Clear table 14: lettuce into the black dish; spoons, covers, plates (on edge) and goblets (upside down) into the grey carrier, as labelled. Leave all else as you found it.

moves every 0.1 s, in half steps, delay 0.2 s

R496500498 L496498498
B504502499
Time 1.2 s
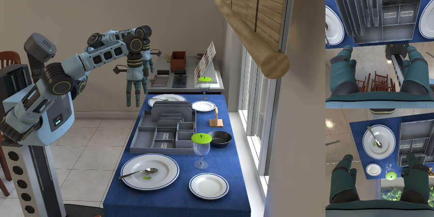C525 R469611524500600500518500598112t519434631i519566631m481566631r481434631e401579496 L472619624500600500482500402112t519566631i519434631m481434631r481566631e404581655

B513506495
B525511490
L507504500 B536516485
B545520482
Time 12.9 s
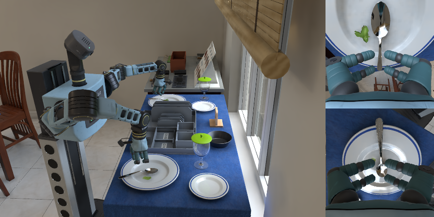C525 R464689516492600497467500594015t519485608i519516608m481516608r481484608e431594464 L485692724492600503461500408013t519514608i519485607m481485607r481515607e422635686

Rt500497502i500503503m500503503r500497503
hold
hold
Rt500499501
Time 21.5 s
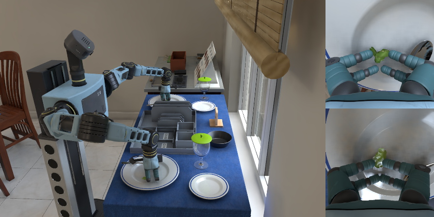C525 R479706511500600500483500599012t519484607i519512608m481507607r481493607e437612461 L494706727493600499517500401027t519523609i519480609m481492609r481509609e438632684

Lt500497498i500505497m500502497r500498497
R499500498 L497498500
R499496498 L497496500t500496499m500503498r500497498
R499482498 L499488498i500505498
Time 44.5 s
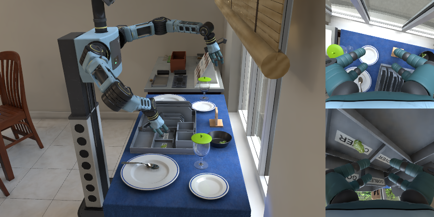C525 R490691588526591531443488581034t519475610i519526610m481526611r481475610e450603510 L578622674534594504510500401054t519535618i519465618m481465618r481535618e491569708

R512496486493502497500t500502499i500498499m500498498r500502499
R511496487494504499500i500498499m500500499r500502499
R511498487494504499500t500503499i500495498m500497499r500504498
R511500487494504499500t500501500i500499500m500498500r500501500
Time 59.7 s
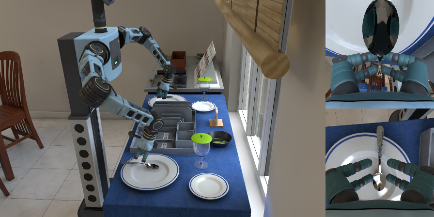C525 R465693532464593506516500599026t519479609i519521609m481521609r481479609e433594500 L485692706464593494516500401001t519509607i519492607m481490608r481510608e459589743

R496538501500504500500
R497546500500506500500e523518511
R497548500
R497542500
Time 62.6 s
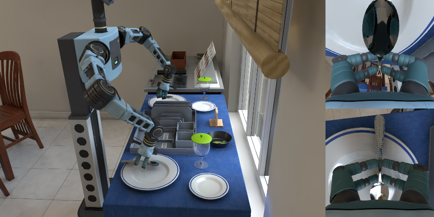C525 R465699532464593507519500598004t519490608i519511609m481509608r481491608e434595501 L485692706464593494516500401001t519509607i519492607m481490608r481510608e460589743

Rt500503499i500495497r500502498
R500488500500500500500
hold
R498498501t500503498
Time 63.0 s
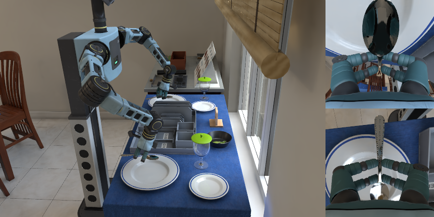C525 R465692532464593507519500598004t519490609i519510609m481509607r481491607e432593499 L485692706464593494516500401001t519509607i519492607m481490608r481510608e460589743

hold
hold
R499496508500492500500
R501494519498484501500
R503488539498468501500
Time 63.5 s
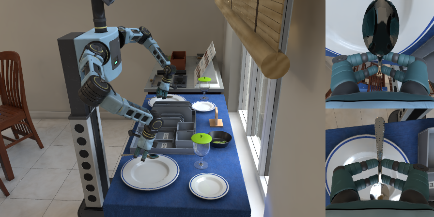C525 R465692532464593507519500598004t519490609i519510609m481508607r481492607e432593499 L485692706464593494516500401001t519509607i519492607m481490608r481510608e460589743

R504484558498452504500
R504480575496438505500
R506480584496430505500
R506484589496426505500i500495496m500500501e582528543
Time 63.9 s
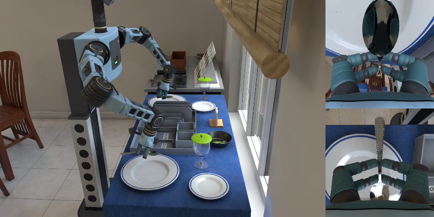C525 R465690538463593499501501600004t519490609i519510609m481508607r481492607e437595501 L485692706464593494516500401001t519509607i519492607m481490608r481510608e460589743

R506488591496426505500
R504494593495426506500
R505496594496426505500m500499499r500500501
R505498594496426505500
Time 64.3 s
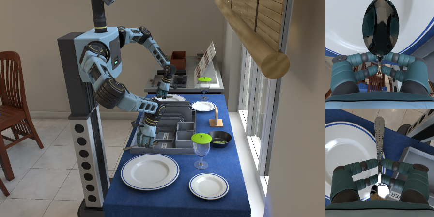C525 R467688552463591482463503593003t519490609i519510608m481508608r481492607e450600509 L485692706464593494516500401001t519509607i519492607m481490608r481510608e460589743

R505500594496426505500
R504500593496426505500r500501499
R504500593496424505500
R504498593496424505500
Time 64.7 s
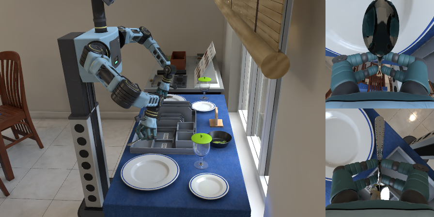C525 R468688566471590467429503571003t519490609i519510608m481508607r481492608e463606521 L485692706464593494516500401001t519509607i519492607m481490608r481510608e460589743

R503498591496426505500e561516607
R502502589496428505500
R503506581498434504500
R501518560498450504500 L499498498
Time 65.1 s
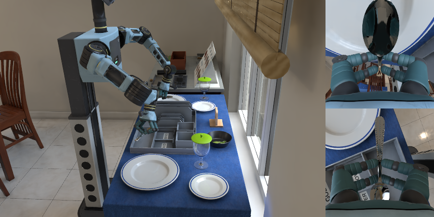C525 R469688580484588455407502537003t519490609i519510608m481508607r481492607e472609537 L485692706464593494516500401001t519509607i519492607m481490608r481510608e459589743

R500528534500470503500
R499526516
hold
R497508500502498499500
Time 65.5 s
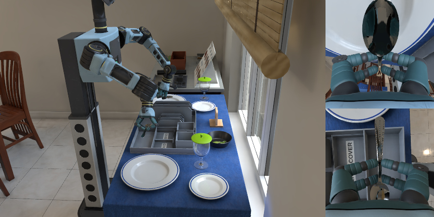C525 R470690590494587451401500512003t519490609i519510608m481508607r481492607e475611547 L486692706464593494516500401001t519509607i519492607m481490608r481510608e459589743

hold
hold
hold
hold
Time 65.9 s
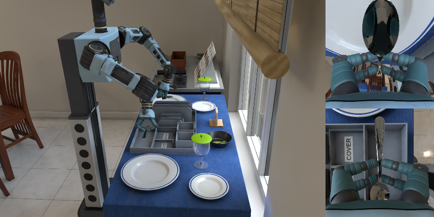C525 R470692590495587451401500510003t519490609i519510608m481508607r481492607e475612548 L486692706464593494516500401001t519509607i519492607m481490608r481510608e460589743

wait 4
R498514497
R499528498
R497536500
R497534500
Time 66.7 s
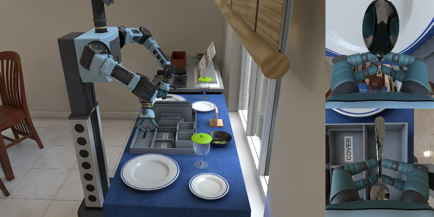C525 R470693590495587451401500510003t519490609i519510608m481508607r481492607e474613548 L486692706464593494516500401001t519509607i519492607m481490608r481510608e459589743

R497524500
hold
hold
hold
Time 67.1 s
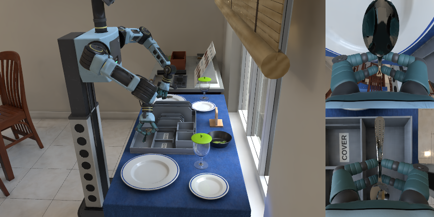C525 R469698590495587451401500510003t519490609i519510608m481508607r481492607e474615549 L486692706464593494516500401001t519509607i519492607m481490608r481510608e459589743

hold
R499498498500500500500i500496498 L496484491500494500500
Rt500501500i500499500 L494464477500488500500
Rt500499500i500501500m500501500r500499500 L490430458498478501500
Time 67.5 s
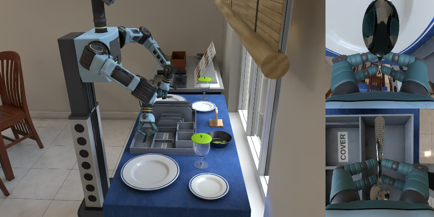C525 R470698590495587451401500510003t519490609i519510608m481508607r481492607e474615549 L485692706464593494516500401001t519509607i519492607m481490608r481510608e459589743

R499496498t500497500i500503500m500503500r500496500 L485402437497470502500
R499484498t500495499i500505499m500506500r500494500 L480390416496462505500
R498468497t500491500i500508500m500509501r500491501 L475392395496456505500
R502444489t500494500i500506500 L471416376496454505500
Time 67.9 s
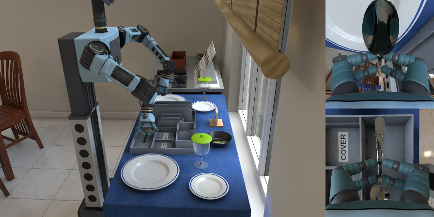C525 R470698590495587451401500510009t519487609i519513609m481510607r481489607e474614549 L484679698465593488530499405001t519509607i519492607m481490608r481510608e455586746

R508426473i500503500m500505501r500495501 L468442358496452505500e531492488
R524420441i500501500m500503501r500497501 L462466343495452506500
R540426408 L463482333495452506500
R550434381 L459492328493452505500
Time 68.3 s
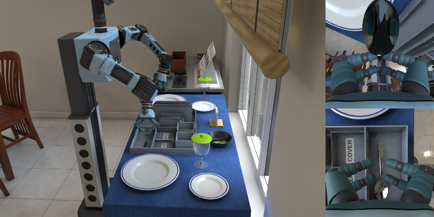C525 R471688587495587451400500510021t519481609i519518609m481518608r481482608e475609544 L480669677468592478553498415001t519509607i519492607m481490608r481510608e457584745

R557438366 L458496324493452505500
R556442365 L458498324493452505500
R554446371 L456498323493452505500e598534406
R542458397 L456498323492452503500
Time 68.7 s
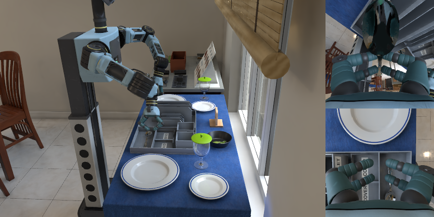C525 R480678568495587452401500510021t519481609i519519609m481518609r481482609e471598526 L475668651472591469572499431000t519509607i519492607m481490608r481510608e471588736

R530468425 L457498325492452503500
R516482457 L458502326492452503500
R508490480 L459512331492452503500
L461536341492452503500e532584365
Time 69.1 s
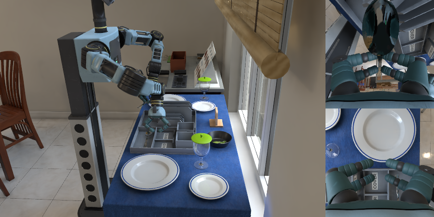C525 R486673554495587452401500510021t519481609i519519609m481518609r481482609e464591516 L469668624479590461587499451000t519509607i519492607m481490608r481510608e485595718

L463562355492452503500e506596373
L466590372492452503500e481606386
L470608392492456503500e461608403
L477604423494466502500e458590430
